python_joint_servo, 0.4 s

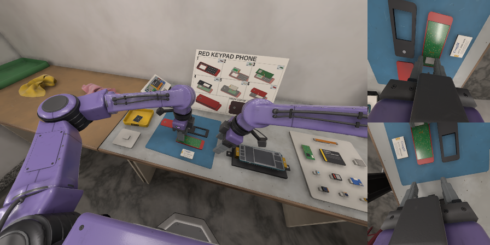R joints 140 33 43 117 -32 -53 -15, 439 -70 53, 5 34 -94, 99 -15 -1, 60. L joints 100 35 84 104 -47 -107 4, 468 86 31, -1 0 -100, -99 16 1, 30. Torso joints 590. Base. Head 11 48. Camera 127 16 504, 65 13 -75, 19 -98 0
right.servo_j([2.449, 0.580, 0.753, 2.049, -0.553, -0.920, -0.266])
right.gripper.move(0.060)
left.servo_j([1.750, 0.605, 1.468, 1.814, -0.825, -1.866, 0.065])
left.gripper.move(0.030)
torso.move(0.590)
base.move(0.000, 0.000, 0.000)
head.move(0.191, 0.840)

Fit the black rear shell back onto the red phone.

right.servo_j([2.449, 0.578, 0.753, 2.049, -0.554, -0.919, -0.264])
left.servo_j([1.728, 0.353, 1.482, 1.475, -0.809, -1.889, 0.000])
left.gripper.move(0.058)
head.move(0.188, 0.839)
